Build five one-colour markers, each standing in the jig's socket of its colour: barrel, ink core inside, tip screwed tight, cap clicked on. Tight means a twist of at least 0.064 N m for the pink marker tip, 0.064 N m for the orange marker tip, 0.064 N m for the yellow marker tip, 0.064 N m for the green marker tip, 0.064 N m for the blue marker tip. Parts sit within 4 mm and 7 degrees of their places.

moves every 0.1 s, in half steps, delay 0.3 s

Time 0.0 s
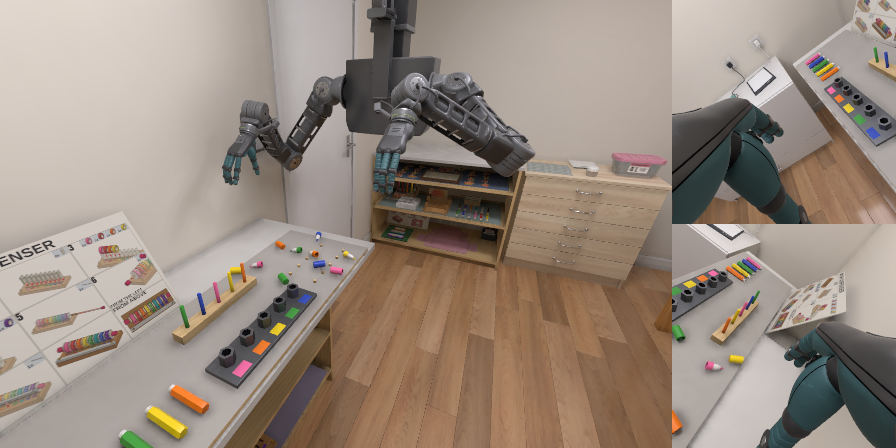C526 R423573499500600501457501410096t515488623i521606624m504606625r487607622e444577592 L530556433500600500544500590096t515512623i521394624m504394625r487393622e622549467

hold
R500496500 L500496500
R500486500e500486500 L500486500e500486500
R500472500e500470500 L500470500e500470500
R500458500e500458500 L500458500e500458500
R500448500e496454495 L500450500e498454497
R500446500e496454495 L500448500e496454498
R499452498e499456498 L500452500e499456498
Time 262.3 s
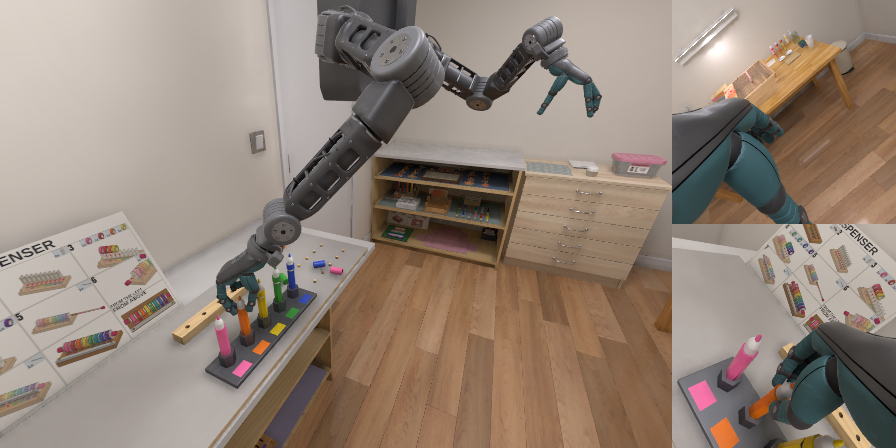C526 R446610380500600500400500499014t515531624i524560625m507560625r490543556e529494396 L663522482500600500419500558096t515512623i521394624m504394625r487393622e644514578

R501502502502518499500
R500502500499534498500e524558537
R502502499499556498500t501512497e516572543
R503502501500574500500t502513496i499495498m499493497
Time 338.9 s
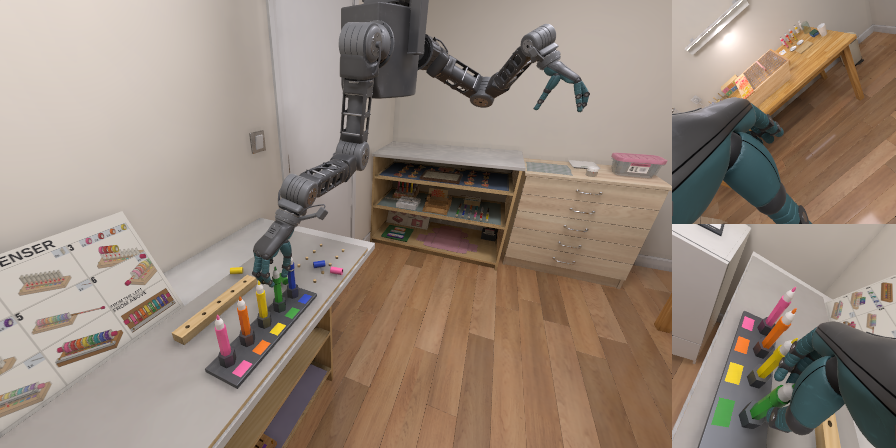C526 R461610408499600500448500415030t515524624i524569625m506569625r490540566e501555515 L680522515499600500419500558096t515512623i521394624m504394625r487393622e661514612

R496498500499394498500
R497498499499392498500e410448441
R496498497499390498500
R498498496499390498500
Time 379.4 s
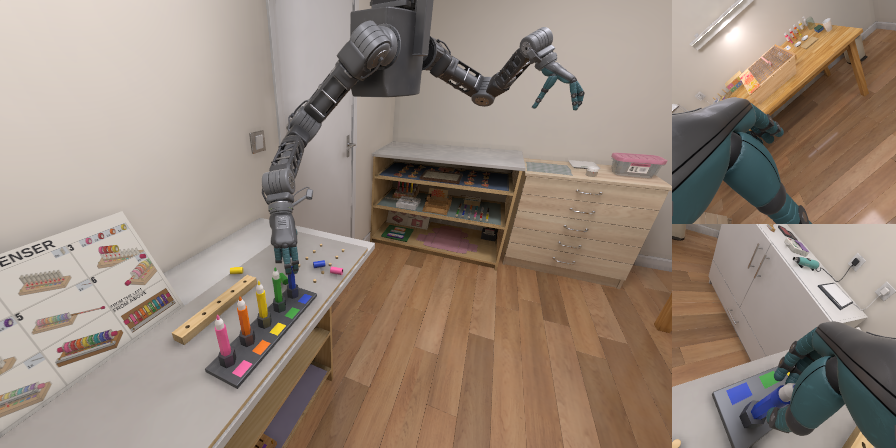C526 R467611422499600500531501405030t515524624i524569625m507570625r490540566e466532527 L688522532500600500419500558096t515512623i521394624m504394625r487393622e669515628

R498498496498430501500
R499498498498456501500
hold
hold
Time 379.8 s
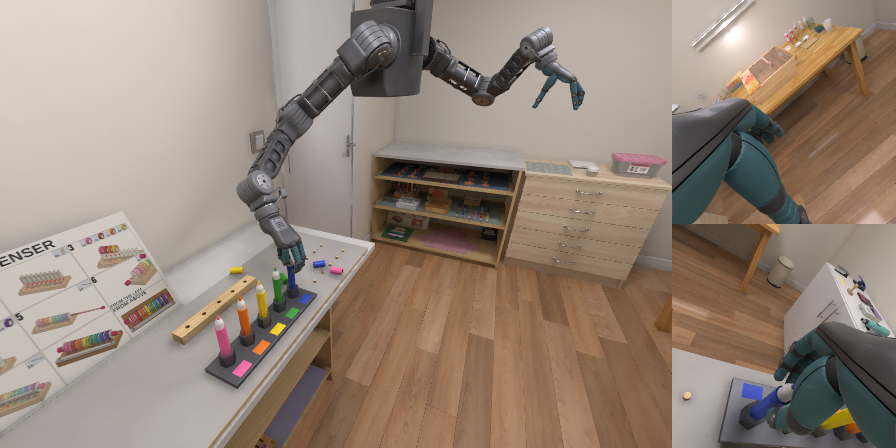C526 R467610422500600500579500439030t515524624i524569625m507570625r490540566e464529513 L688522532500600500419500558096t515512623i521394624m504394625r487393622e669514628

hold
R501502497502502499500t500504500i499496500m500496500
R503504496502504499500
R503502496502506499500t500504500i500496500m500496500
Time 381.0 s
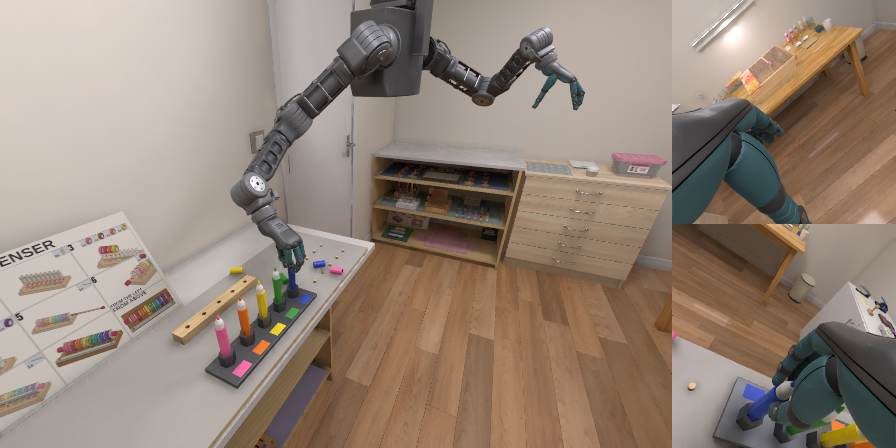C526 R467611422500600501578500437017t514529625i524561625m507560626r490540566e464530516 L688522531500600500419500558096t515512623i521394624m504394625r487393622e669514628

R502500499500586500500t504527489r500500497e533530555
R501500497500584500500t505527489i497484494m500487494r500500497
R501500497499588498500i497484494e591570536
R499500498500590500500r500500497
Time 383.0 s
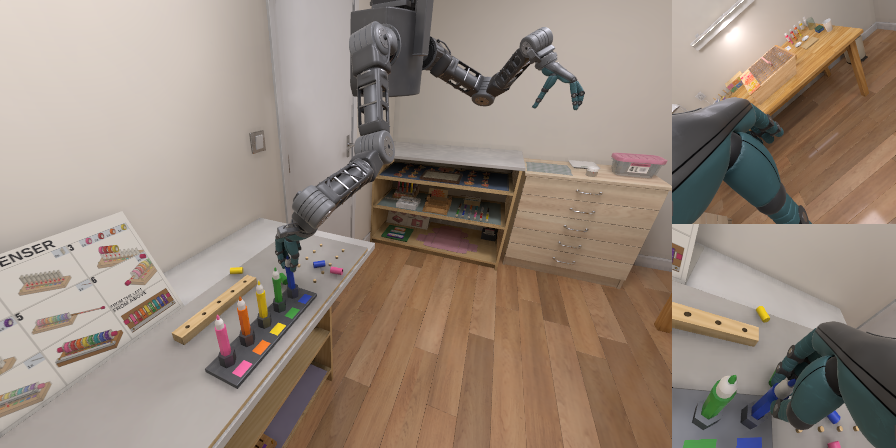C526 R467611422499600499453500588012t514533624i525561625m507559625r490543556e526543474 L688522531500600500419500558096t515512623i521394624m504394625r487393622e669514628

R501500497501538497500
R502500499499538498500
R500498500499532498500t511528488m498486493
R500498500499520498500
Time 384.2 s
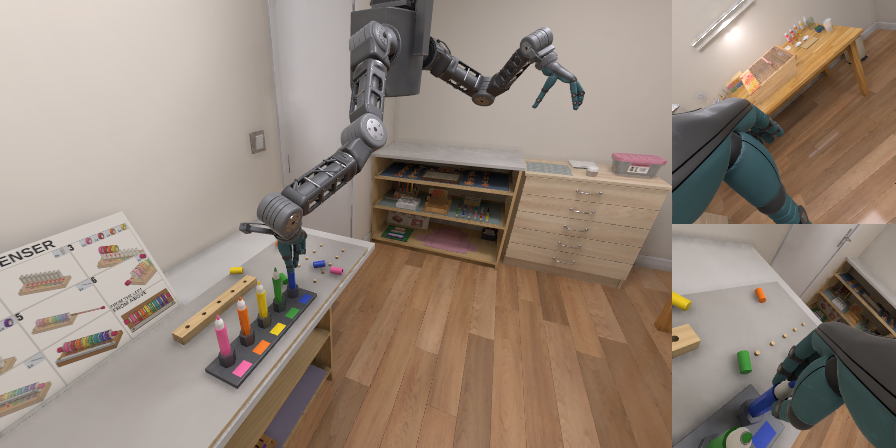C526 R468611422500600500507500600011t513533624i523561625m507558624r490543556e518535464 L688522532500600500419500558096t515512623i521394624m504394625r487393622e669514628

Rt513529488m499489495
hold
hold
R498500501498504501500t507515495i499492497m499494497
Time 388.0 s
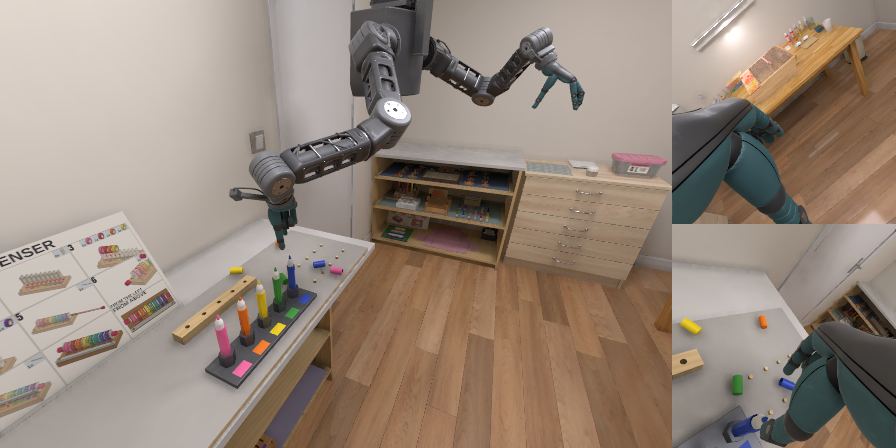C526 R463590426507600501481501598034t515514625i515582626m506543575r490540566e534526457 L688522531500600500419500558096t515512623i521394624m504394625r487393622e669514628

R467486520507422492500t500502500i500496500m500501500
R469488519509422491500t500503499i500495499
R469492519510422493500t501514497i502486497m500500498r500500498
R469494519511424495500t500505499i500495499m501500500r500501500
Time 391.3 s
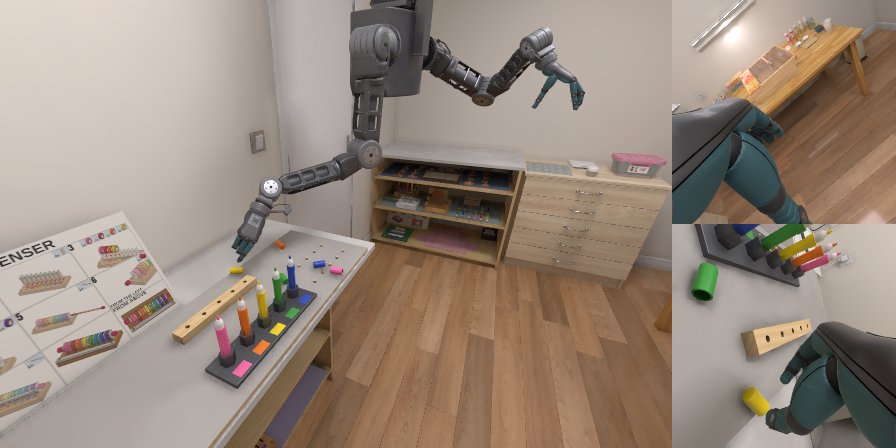C526 R423622454447585498504501400020t515523625i515571625m506543575r490540566e522558518 L688522532500600500419500558096t515512623i521394624m504394625r487393622e669514628

R493542499e480496490
R497526499
hold
hold
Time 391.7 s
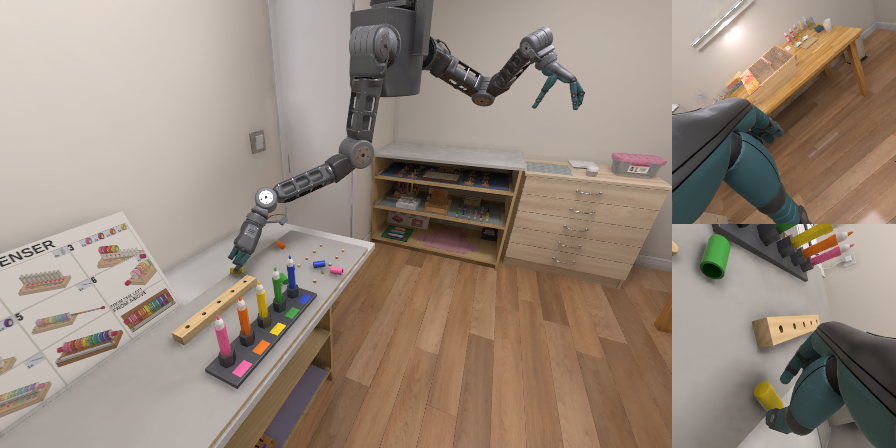C526 R420632453446584497506500400020t515523625i515571625m506543575r490540566e515557516 L688522532500600500419500558096t515512623i521394624m504394625r487393622e669514628

hold
hold
Rt500507500i500495500
hold
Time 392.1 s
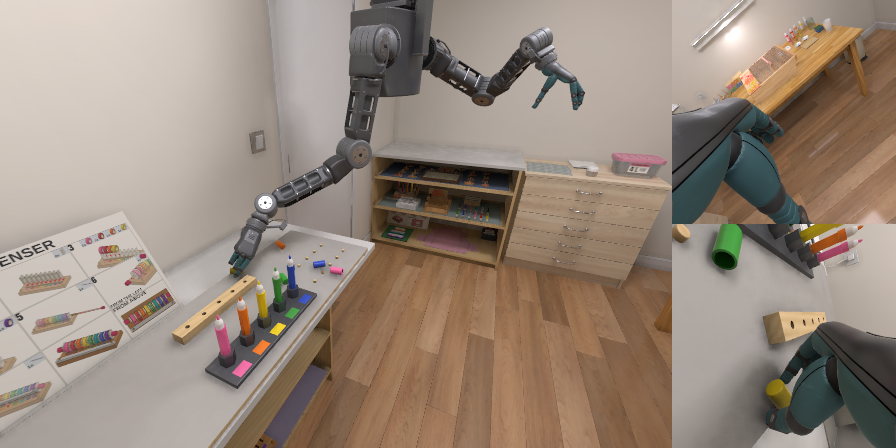C526 R419634453446584497506500400020t515523625i515571625m506543575r490540566e514557516 L688522532500600500419500558096t515512623i521394624m504394625r487393622e669514628

Rt500506500i500495500
Rt500505500i500495500
Rt500505500i500495500
Rt500505500i500494500
Rt501506498i501494498m500500499r500500499
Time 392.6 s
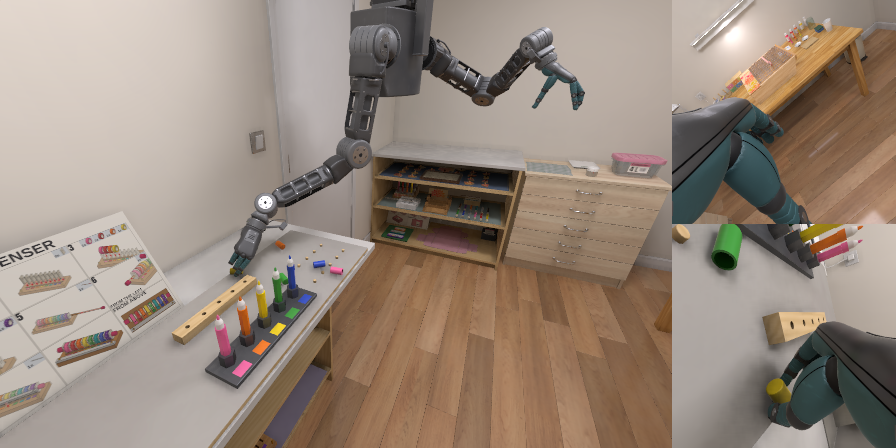C526 R419634453446584497506500400010t515530625i515565626m506543575r490540566e514557516 L688522532500600500419500558096t515512623i521394624m504394625r487393622e669514628

Rt502518494i503483494m500500497r500500497
Rt503528488i505473488
Rt503531486i505471486m500500497r500500497
R500498500i505470486m500500497r500500497
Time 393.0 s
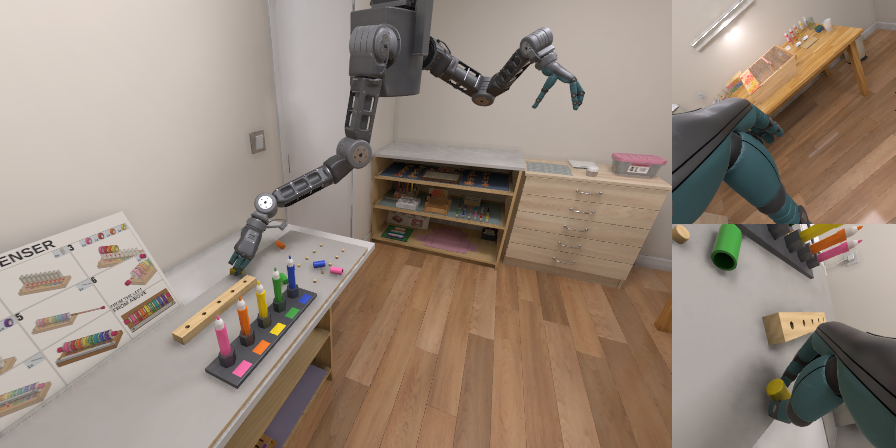C526 R419634453446584497506500400006t515532625i516563625m506544574r490540565e514557516 L688522532500600500419500558096t515512623i521394624m504394625r487393622e669514628

R500482500m500500497r500500497
R501464497499500498500t504530487m500500497r500500497
R507442486499504489500m500500497r500501497
R511428472500510478500e518500467
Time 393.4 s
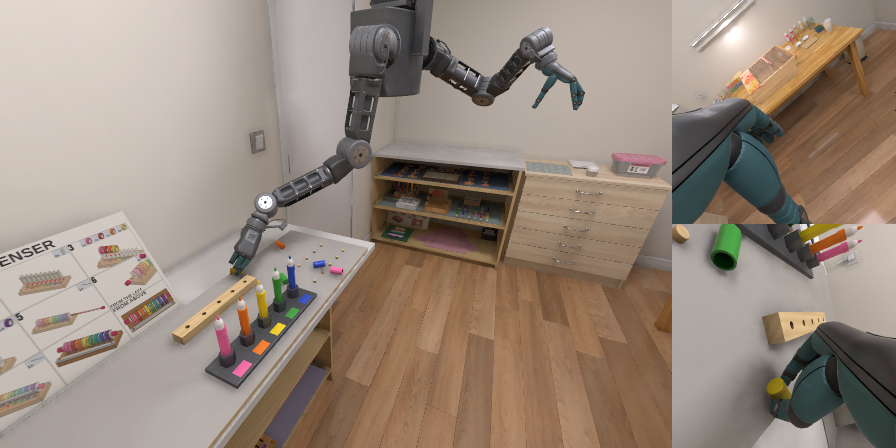C526 R419633453446584497506500400005t514533624i517562625m506544570r490540561e515557516 L688522532500600500419500558096t515512623i521394624m504394625r487393622e669514628

R518428454500518462500t506530487m500500497r500501497
R523438440501524451500
R524446435497528444500m500500497r500501498
R527452432494528441500
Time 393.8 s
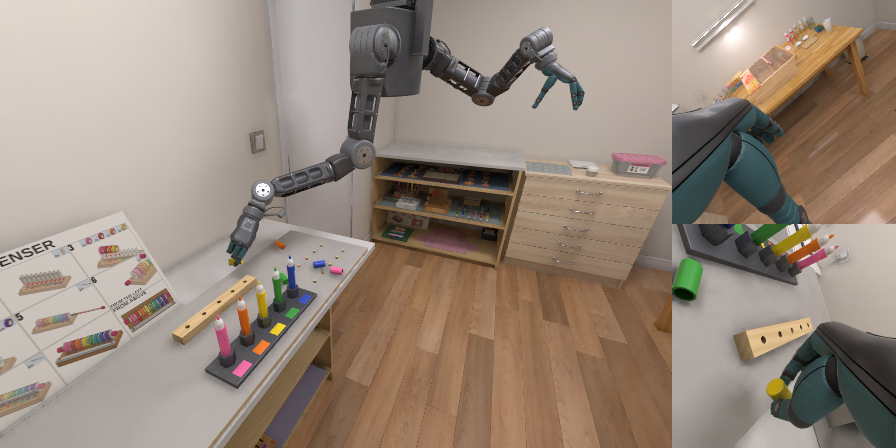C526 R422620448459591499499499400005t514533624i517562625m506544566r490541558e518557511 L688522532500600500419500558096t515512623i521394624m504394625r487393622e669514628

R530456433489528441500e475476425
R531458434488528442500t506530487m500501499r500501499e479472428
R531458434484528443500
R530460437482528444500
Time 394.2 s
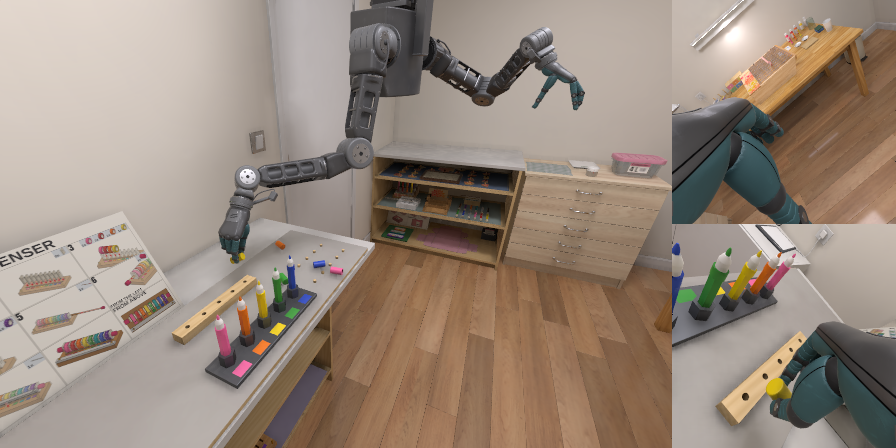C526 R429611434498600500479499402005t514533624i517562625m506544564r490542556e513553496 L688522532500600500419500558096t515512623i521394624m504394625r487393622e669514628

R530460437479528446500
R532460436477528447500
R535460434474528450500
R537462434473526453500e511488472
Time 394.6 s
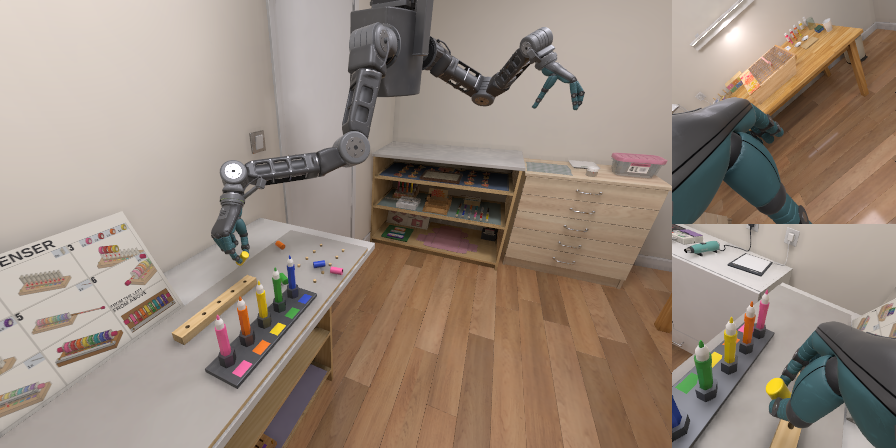C526 R437602420535592484460499409005t516533624i517562625m506545563r490543555e510547484 L688522531500600500419500558096t515512623i521394624m504394625r487393622e669514628

R536464436474524459500e516494483
R534468442476520465500e518498491
R532478447477516471500e519496489
R528494456483514477500e516494488
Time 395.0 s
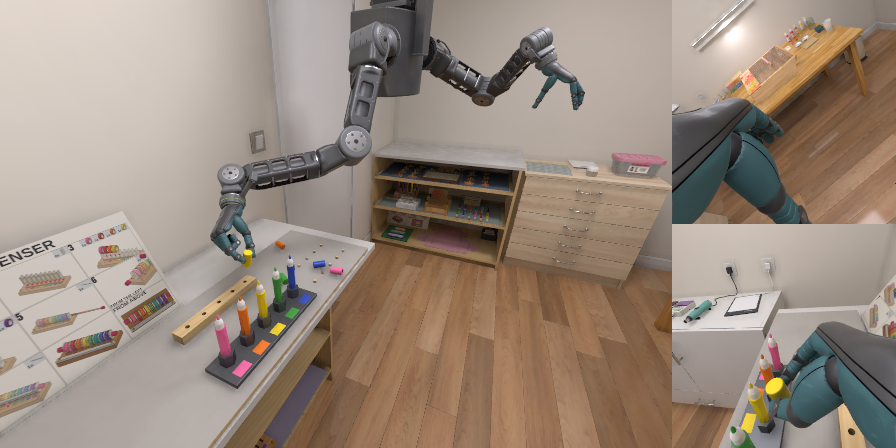C526 R445593406558571460443500418005t516533624i517562625m506545563r490543555e512544478 L688522532500600500419500558096t515512623i521394624m504394625r487393622e669514628

R518510469489510485500e508498494
R510520484494506492500e498502505
R503518496
hold
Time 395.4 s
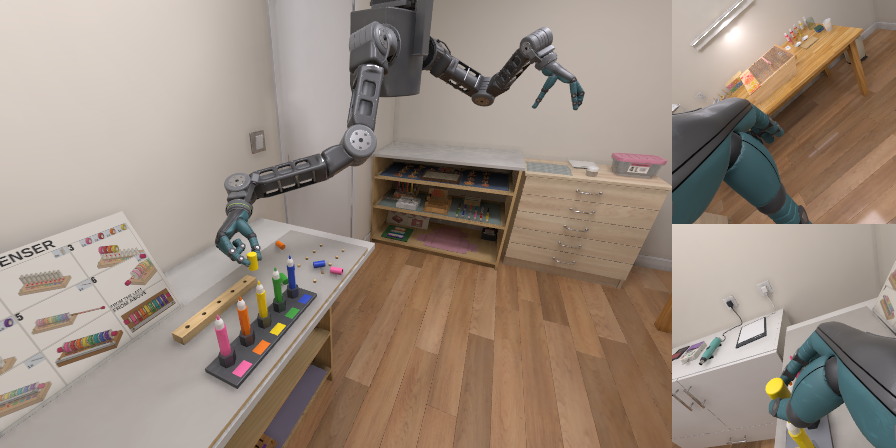C526 R451591396564555446435500424005t516533624i517562625m506545563r490543555e515543476 L688522531500600500419500558096t515512623i521394624m504394625r487393622e669514628

hold
hold
R502510499504500503500
R504520500506500504500
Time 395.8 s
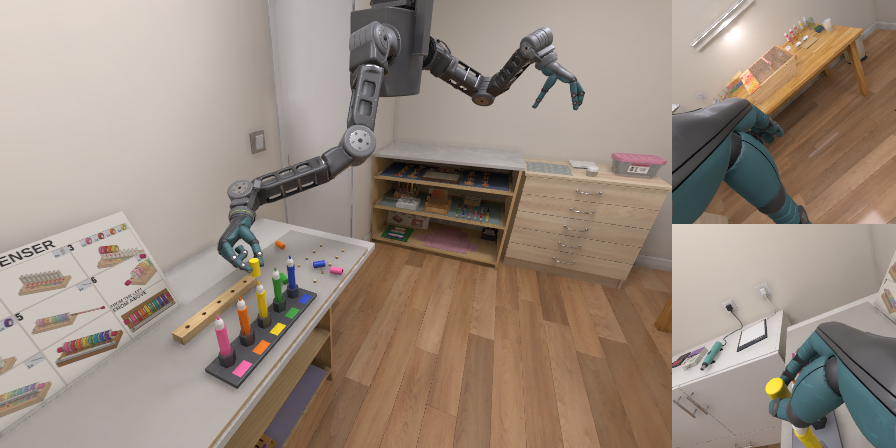C526 R452593395564553444434500425005t516533624i517562625m506545563r490543555e514544477 L688522531500600500419500558096t515512623i521394624m504394625r487393622e669514628

R506532499506500504500e496508515
R504538500506500504500e489512523
R503542501e483510519
R500540500
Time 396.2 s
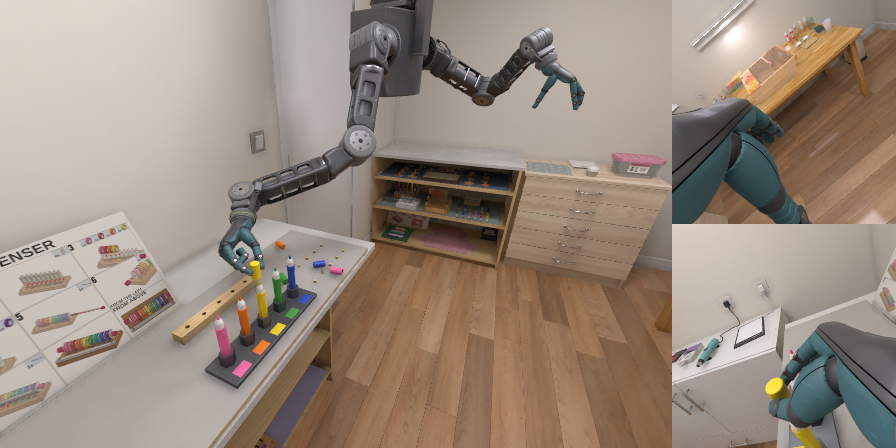C526 R452596395563556446434501425005t516533624i517562625m506545563r490543555e514544478 L688522531500600500419500558096t515512623i521394624m504394625r487393622e669514628

R500536500
R500530500
Re489502510
R502512504
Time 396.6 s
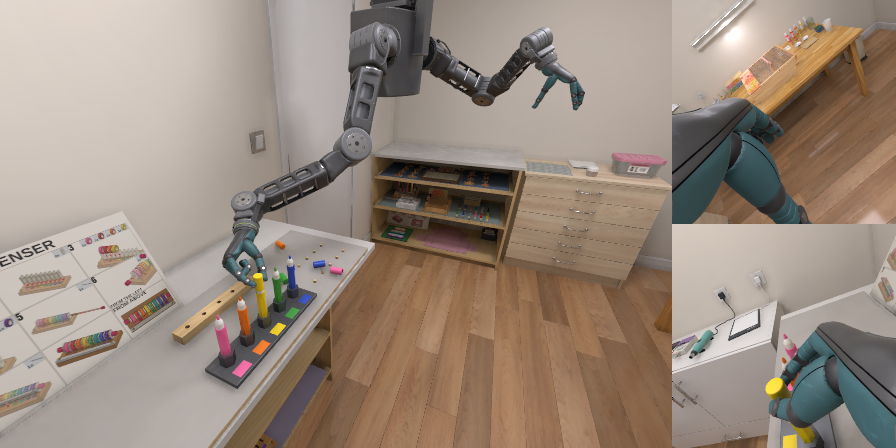C526 R453605395563557447434502425005t516533624i517562625m506545563r490543555e510546481 L688522532500600500419500558096t515512623i521394624m504394625r487393622e669514628

hold
hold
R501502502500500500500
hold
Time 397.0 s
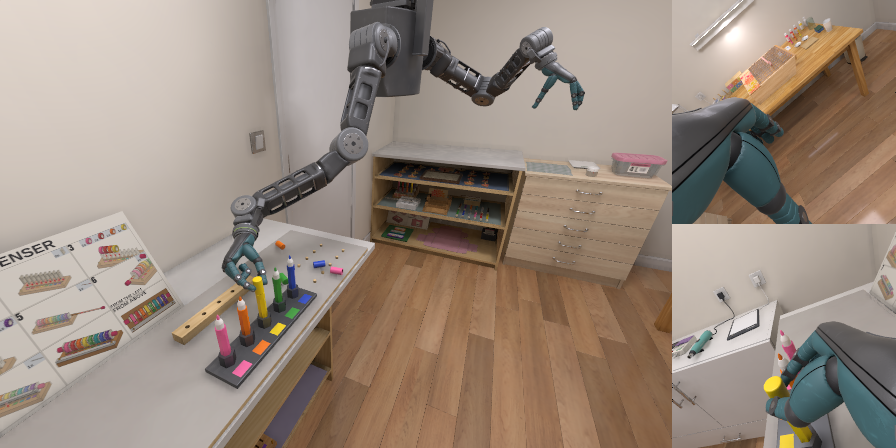C526 R452606395562557447434501425006t519533624i517562625m506545563r490543555e508546482 L688522531500600500419500558096t515512623i521394624m504394625r487393622e669514628

hold
hold
R501500502500500500500
hold
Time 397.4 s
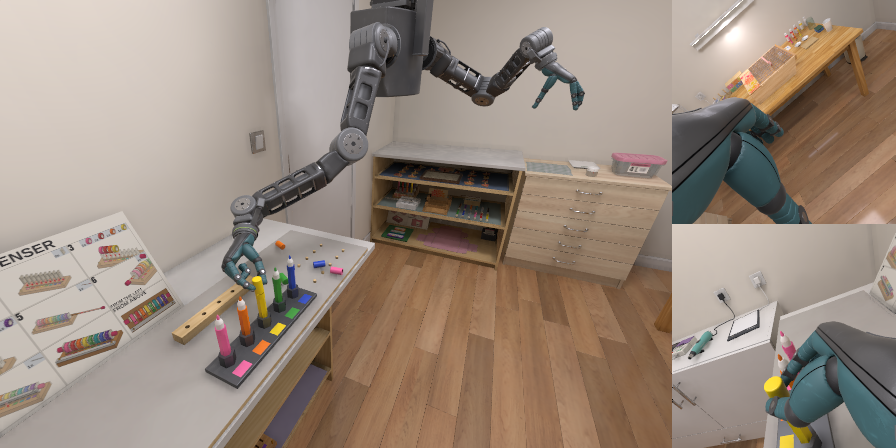C526 R452605395562557446434501425006t519533624i517562625m506545563r490543555e508546482 L688522531500600500419500558096t515512623i521394624m504394625r487393622e669514628

Rt500531487i504471487
R500502500
R500500500
hold
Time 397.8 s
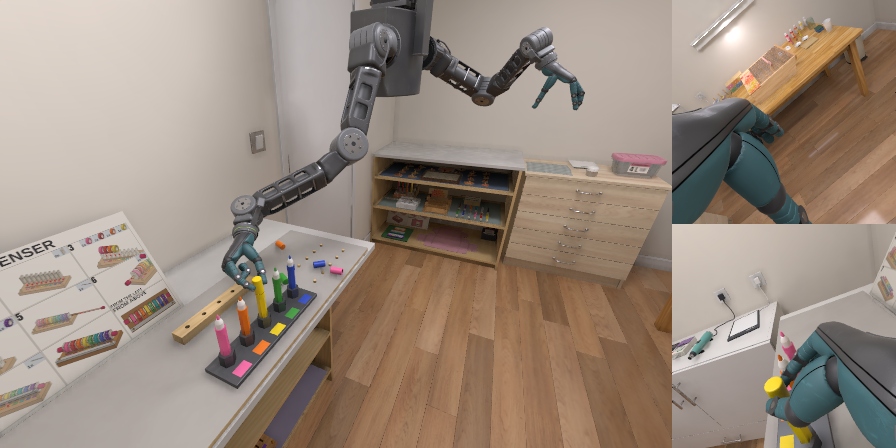C526 R452605395562557446434501425006t519533624i517562625m506545563r490543555e508546482 L688522531500600500419500558096t515512623i521394624m504394625r487393622e669514628

hold
hold
hold
R504508503502502499500t500517494i503483494
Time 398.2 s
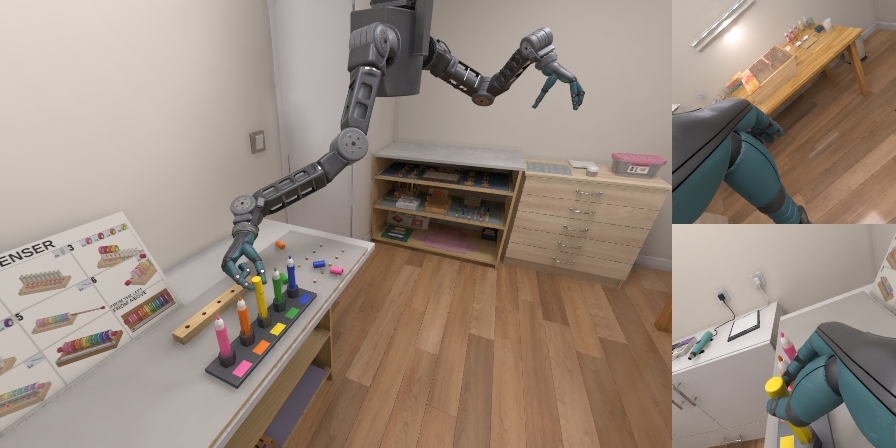C526 R452605395562557446434501425005t518533624i516562625m506545563r490543555e508546482 L688522531500600500419500558096t515512623i521394624m504394625r487393622e669514628

R506514504504504500500t500502500i500498500
R506514504504504500500t500498500i500502500
R506508504503504501500t499497500i499504500
R503492501t499493499i500506499m500500502r500499502
R502478499t497493500i499506500m500499505r500498506
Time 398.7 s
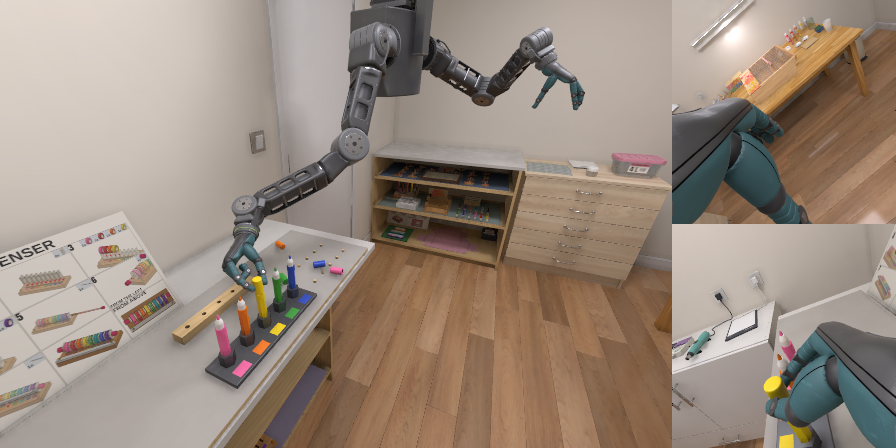C526 R452607395561558446433502426008t519531625i516564626m506545563r490543555e510546482 L688522531500600500419500558096t515512623i521394624m504394625r487393622e669514628

R501464502t497496500i499502500m500500506r500498508
R503456505500498500500m500500506r500498506
R510462515500496500500t499501500m500500503r500499505
R516476524i500499500m500500502
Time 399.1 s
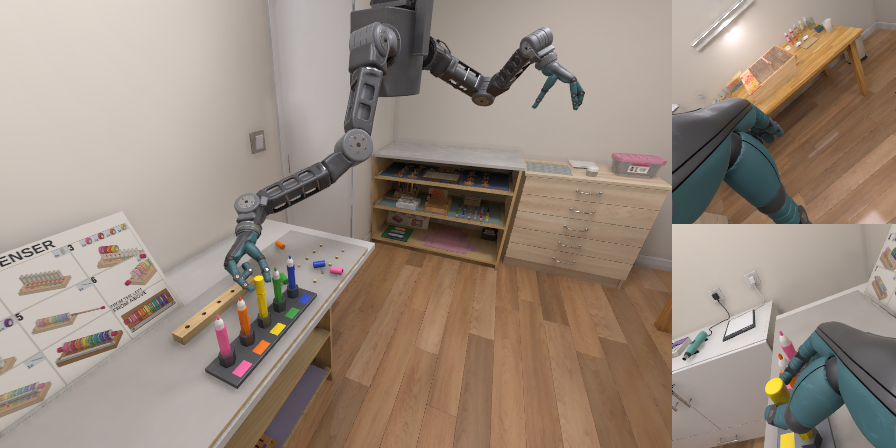C526 R453603395560558445432502427018t516524625i515570625m506544567r490541561e513547482 L688522532500600500419500558096t515512623i521394624m504394625r487393622e669514628

R517504523499498498500m500500502
R516528515499496498500
R511534508m500500502
R512538512m500500502
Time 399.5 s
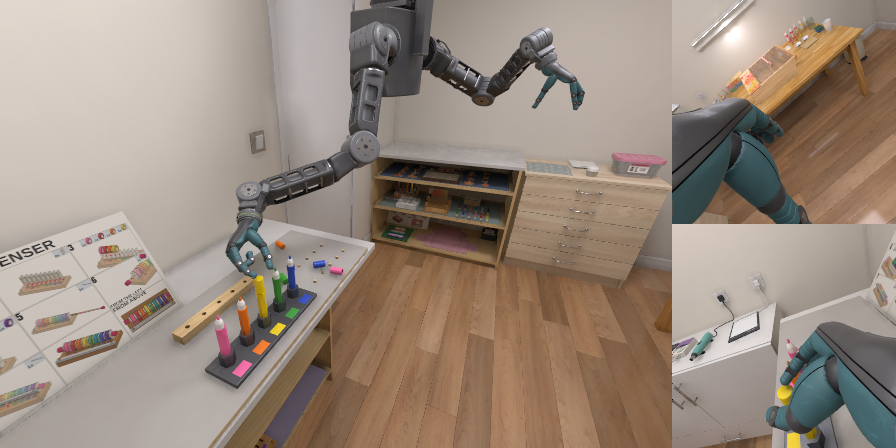C526 R455598399561558446433502426016t515525625i515569625m506544571r490540566e518549484 L688522532500600500419500558096t515512623i521394624m504394625r487393622e669514628

R513538514m500500502
hold
Ri497503501
Ri496504501
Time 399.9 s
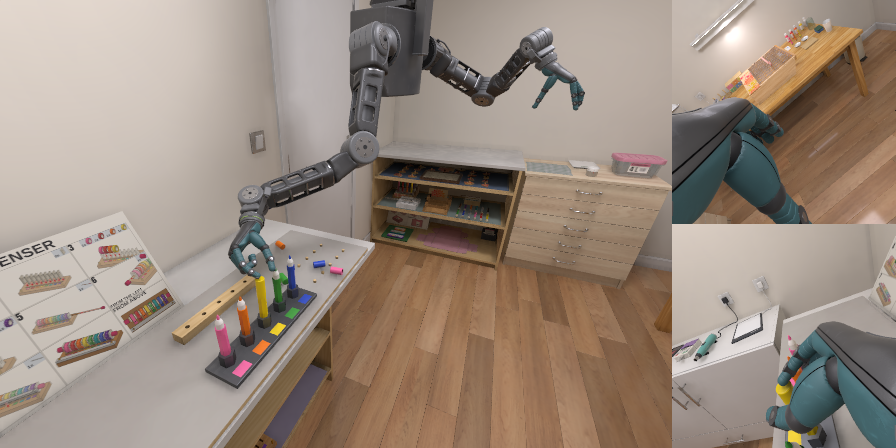C526 R455600399561557445434499425015t515525625i518566625m506544573r490540566e517549485 L687522531499600500419500558096t515512623i521394624m504394625r487393622e669514628

R514526511508498498500t500497500i495507501
R508498507507500501500i494508501e513500494
R503468507505502506500i494507501e525498492
R501448515513504514500i494504500e540502501
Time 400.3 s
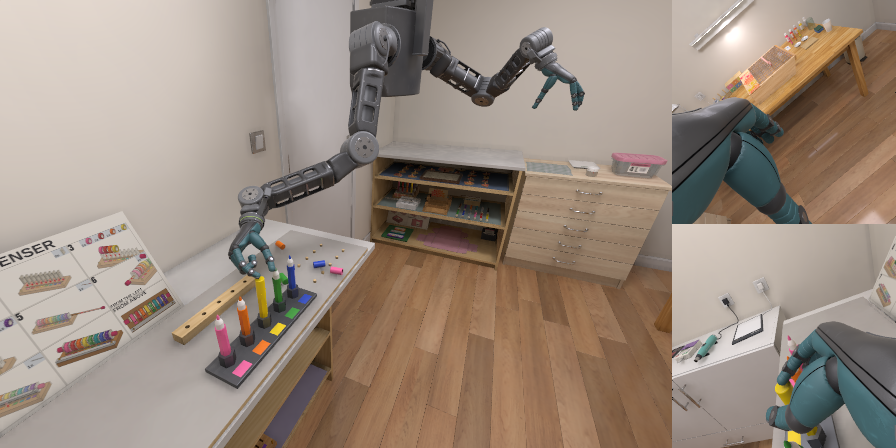C526 R455600399561557445434499425016t515525625i519568625m506544574r490540566e517549485 L688522531499600500419500558096t515512623i521394624m504394625r487393622e669514628

R501438526522504523500i499499500
R507446543533506533500i501497499
R512456554540508541500
R512466558544510545500e562508532
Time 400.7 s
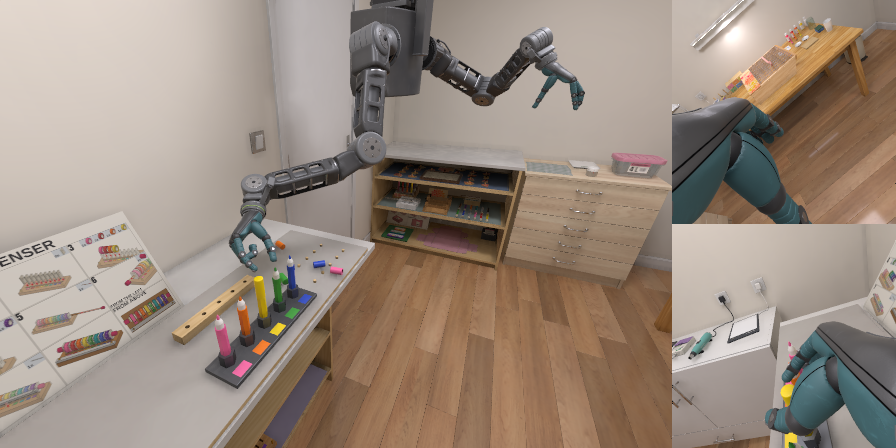C526 R455591403554567449432499426022t515522625i514575626m507544574r490540566e525550486 L688522531500600500419500558096t515512623i521394624m504394625r487393622e669514628

R512476558546510545500
R513490560548510546500
R512506563549508543500
R511530561548508539500e551498529
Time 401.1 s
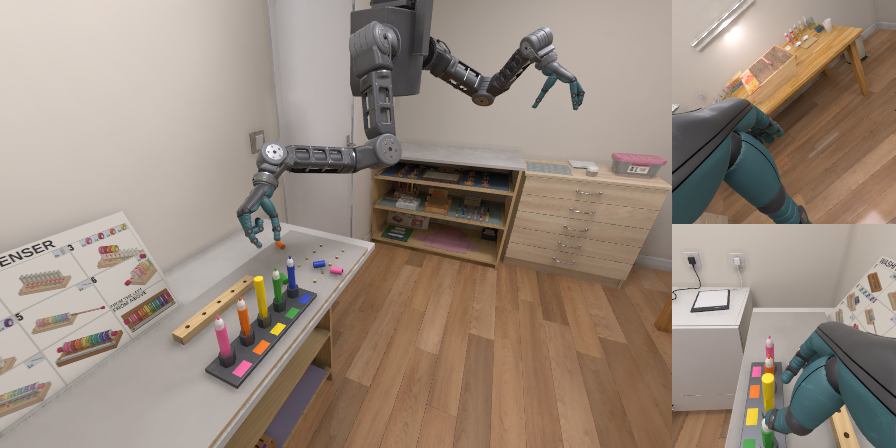C526 R457585415527592470428499431021t515522625i515572625m507544574r490540566e538552493 L688522531500600500419500558096t515512623i521394624m504394625r487393622e669514628

R510554557544508537500e562486510
R511580550537506531500e570472489
R508598545532506525500e567464473
R507602537525504519500e551462458
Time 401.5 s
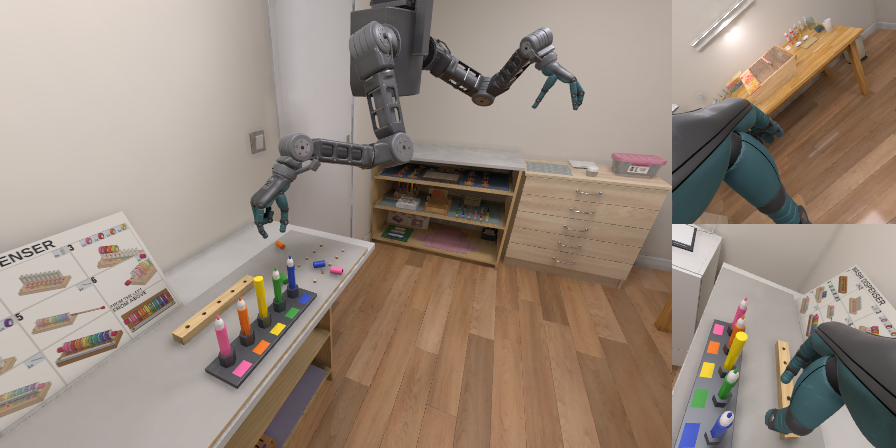C526 R458590429498600502424499435021t515522625i515572625m507544574r490540566e549551498 L688522532500600500419500558096t515512623i521394624m504394625r487393622e669514628

R507598528518502514500e535466452
R505584520513502509500e515478466
R502570514510502506500e499494485
R501552511506502504500
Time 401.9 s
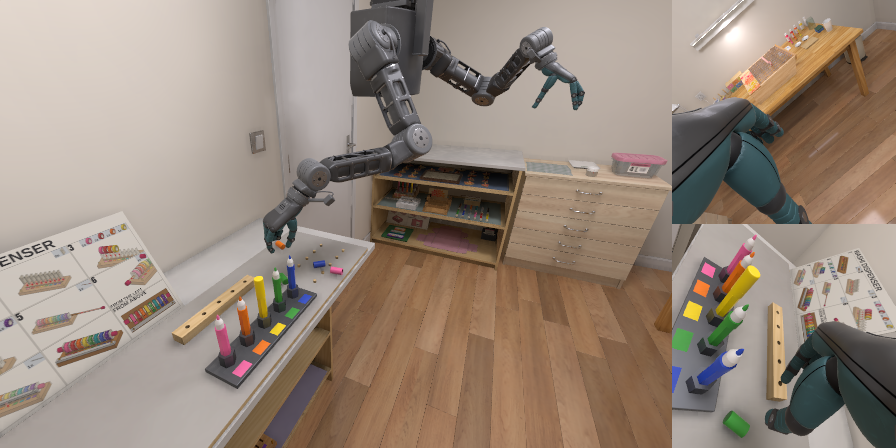C526 R459609438484597519422500437021t515522625i515572625m507544574r490540566e560544491 L688522531500600500419500558096t515512623i521394624m504394625r487393622e669514628

R501536506504500503500
R501518502
hold
hold
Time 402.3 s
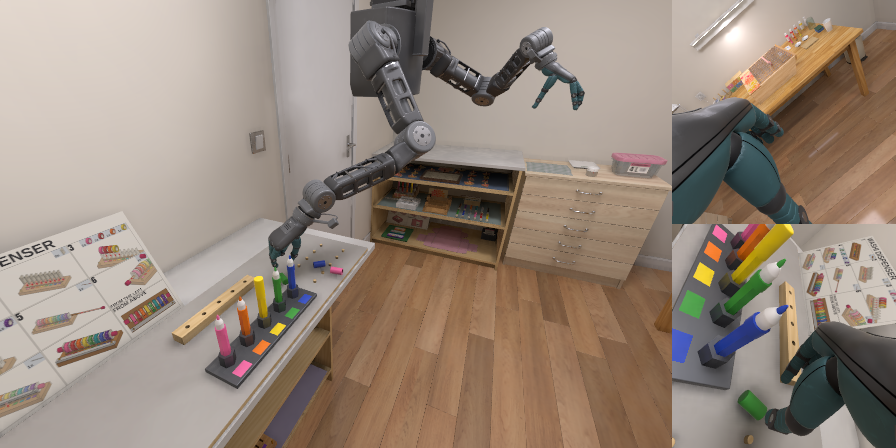C526 R459620440481595524421500438021t515522625i515572625m507544574r490540566e559543489 L688522532500600500419500558096t515512623i521394624m504394625r487393622e669514628

hold
R497516499500504500500
R494532501500508500500
R494548501500510500500
R494554501501508502500
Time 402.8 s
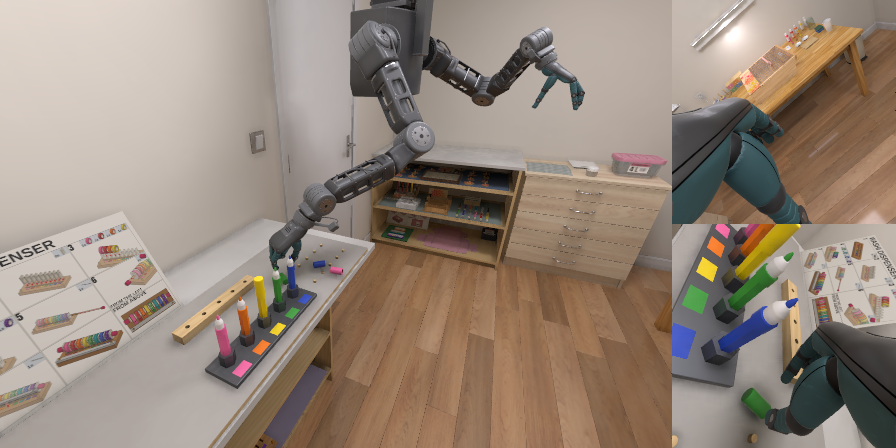C526 R459621440481595525421500438021t515522625i515572625m507544574r490540566e558544489 L688522532500600500419500558096t515512623i521394624m504394625r487393622e669514628

R497548499
R498532501500502500500
R501518502
R500506500
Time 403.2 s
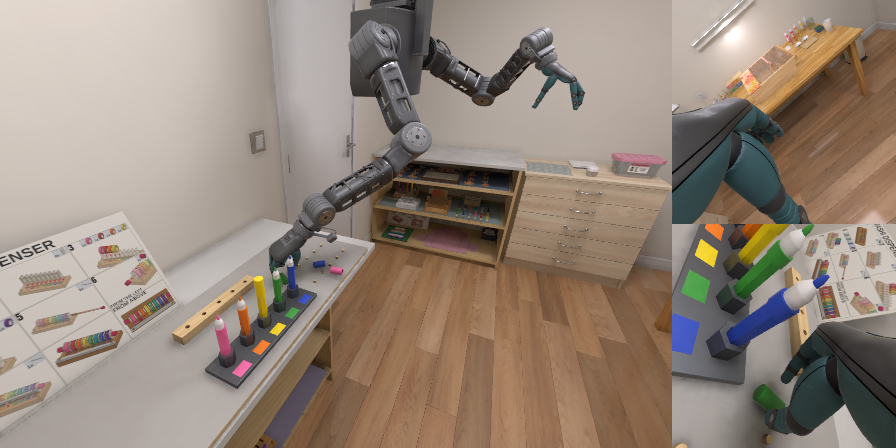C526 R458631440482595526418500443021t515522625i515572625m507544574r490540566e554544485 L688522531500600500419500558096t515512623i521394624m504394625r487393622e669514628

hold
hold
Rt500505500i501495500
hold
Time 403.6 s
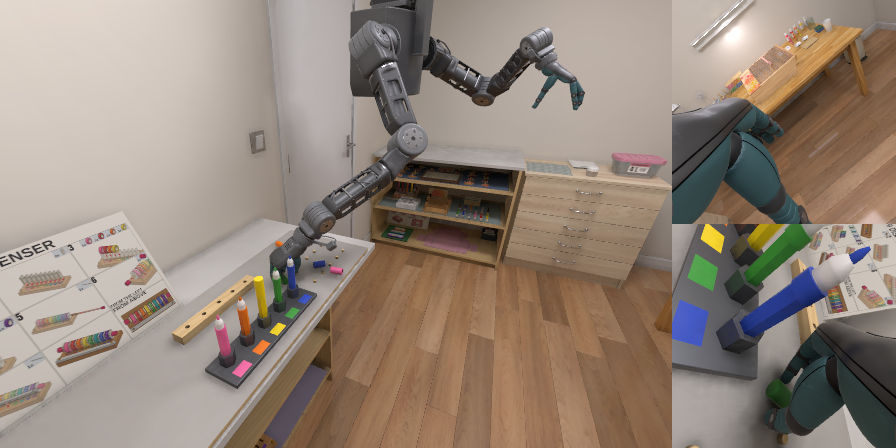C526 R458634440482595526418500443021t515522625i515572625m507544574r490540566e553544485 L688522532500600500419500558096t515512623i521394624m504394625r487393622e669514628

Rt500505500i500495500
Rt500505500i500496500
Rt500505500i500496500
Rt500505500i500496500
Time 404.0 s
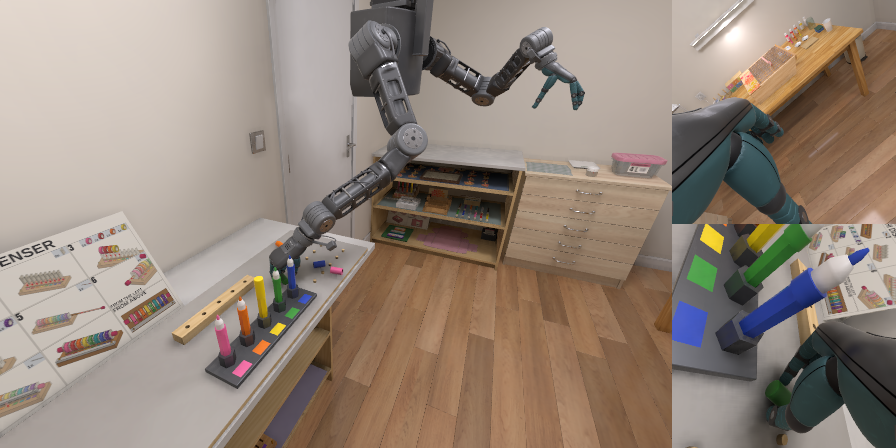C526 R458634440482595526418500443014t515527625i516567625m507544574r490540566e553544485 L688522532500600500419500558096t515512623i521394624m504394625r487393622e669514628

Rt499505500i500495500
Rt500510497i501490497m500500499r500500499
Rt502521492i503479492m500500497r500500497
Rt504530486i506471486
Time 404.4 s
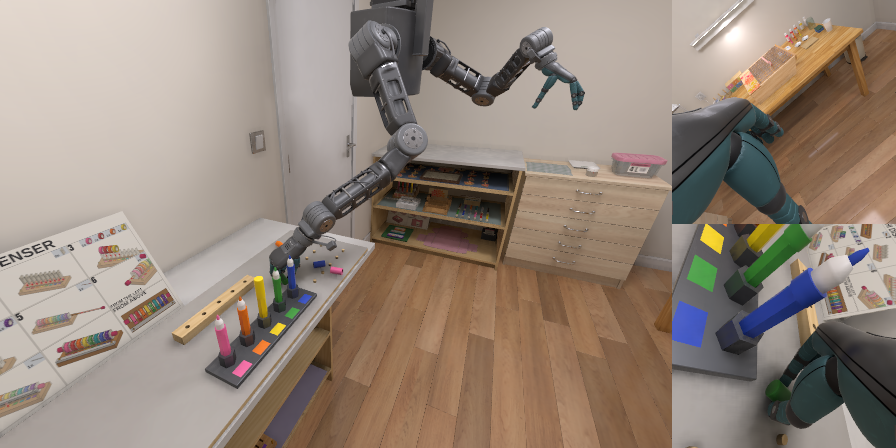C526 R458634440482595526418500443008t515531625i515564626m507544574r490540566e553544485 L688522531500600500419500558096t515512623i521394624m504394625r487393622e669514628

R500492500i505473487m500500497r500500497
R500474500t504530487i506472487m500500497r500500497
R499448498496500497500m500500497
R497422495490498494500m500500497r500500497
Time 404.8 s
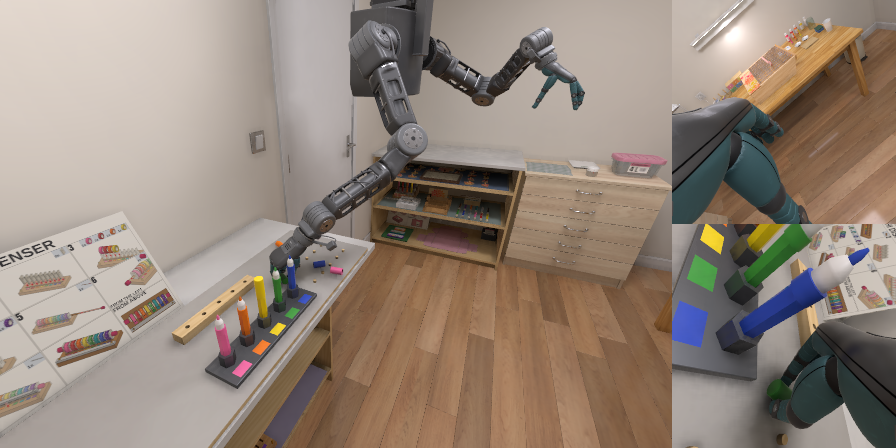C526 R458634440482595526418500443005t515533624i515562625m507544571r490540563e553544485 L688522532500600500419500558096t515512623i521394624m504394625r487393622e669514628

R497402490483496488500
R498388486476494483500m500500497r500501497
R498384481468494475500
R496388478462492472500m500500497r500501498
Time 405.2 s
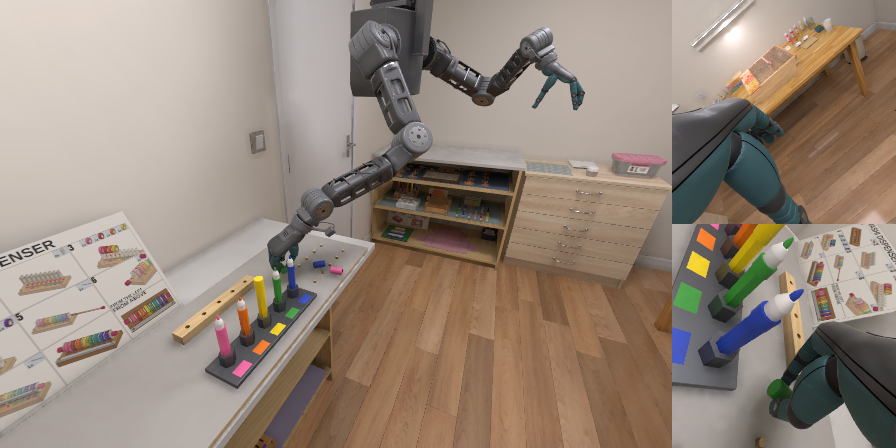C526 R458619439486597520418500443005t515533624i515562625m507544567r490540559e558544488 L688522532500600500419500558096t515512623i521394624m504394625r487393622e669514628

R495402471455492466500e472506489
R494420469450490460500m500501498r500501499e458508478
R494446465445488455500e443510474
R493470461444488452500e432510473
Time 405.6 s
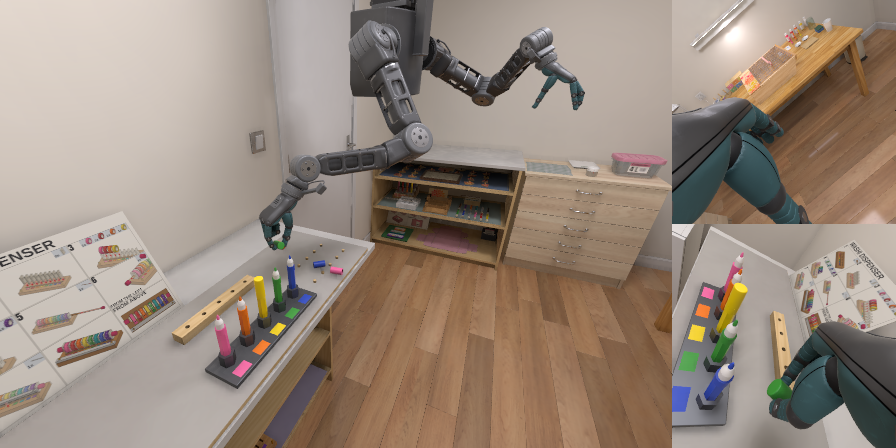C526 R458597433505600494421500438005t515533624i515562625m507544564r490541557e556545489 L688522532500600500419500558096t515512623i521394624m504394625r487393622e669514628

R493492457441488446500e425506469
R494502454442488444500
R495504453445488446500e418508486
R497502453450490451500e422516513
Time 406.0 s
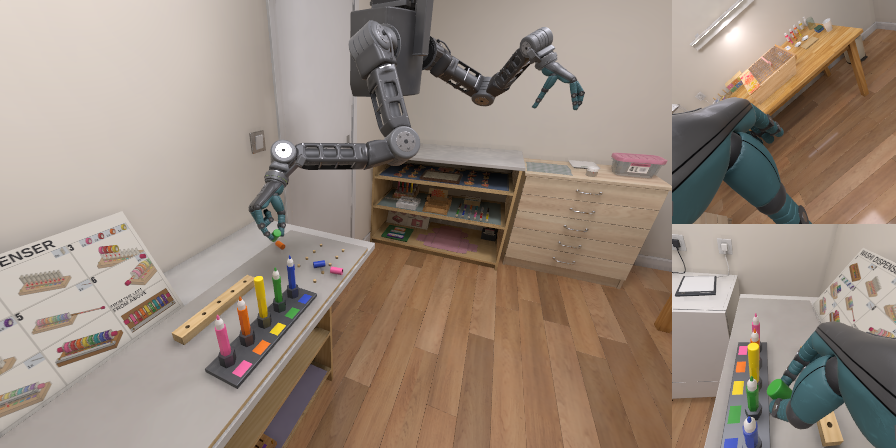C526 R459589424538583459427500432006t515533624i515562625m507545563r490542556e543546484 L688522532500600500419500558096t515512623i521394624m504394625r487393622e669514628

R497508457460492457500e429520527
R499516461468494465500e437514526
R501524469477496475500e449510522
R501528484487498486500e463508524
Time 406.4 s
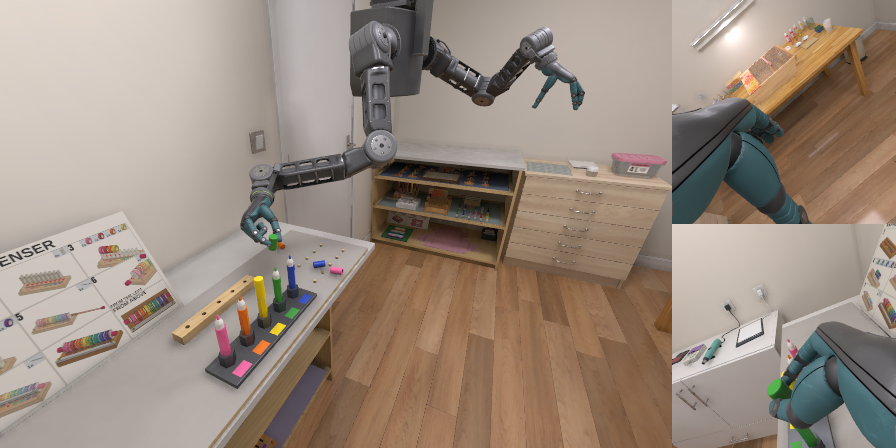C526 R459588414566546440433500426006t515533624i515562625m507545563r490542556e527549484 L688522532499600500419500558096t515512623i521394624m504394625r487393622e669514628

R500526496e479508521
Re493504512
hold
hold
